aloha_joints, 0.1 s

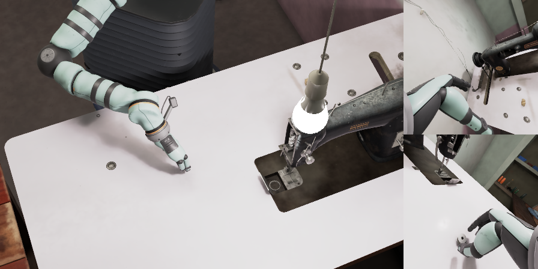R joints -23 60 34 110 75 -66 54, 375 -573 787, 10 15 -98, 83 -55 0, 18, tips 13 18 104, 13 61 105, 5 37 62. L joints 131 26 -73 70 117 -112 109, 553 -92 1128, 0 0 -100, -100 0 0, 81, tips 13 10 103, 18 -89 104, 3 -89 105. Torso joints 160. Camera 798 -1400 2319, -22 51 -83, 92 39 -1
[2.291, 0.449, -1.267, 1.220, 2.035, -1.953, 1.900, 1.00, 0.013, 0.010, 0.103, 0.018, -0.089, 0.104, 0.003, -0.089, 0.105, -0.405, 1.052, 0.592, 1.916, 1.302, -1.151, 0.949, 0.22, 0.013, 0.018, 0.104, 0.013, 0.061, 0.105, 0.005, 0.037, 0.062, 0.160]

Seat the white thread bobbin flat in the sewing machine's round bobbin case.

[2.292, 0.449, -1.267, 1.221, 2.035, -1.953, 1.901, 1.00, 0.013, 0.010, 0.103, 0.018, -0.089, 0.104, 0.003, -0.089, 0.105, -0.385, 1.036, 0.556, 1.908, 1.266, -1.134, 0.947, 0.16, 0.013, 0.022, 0.104, 0.013, 0.057, 0.105, 0.005, 0.037, 0.062, 0.160]
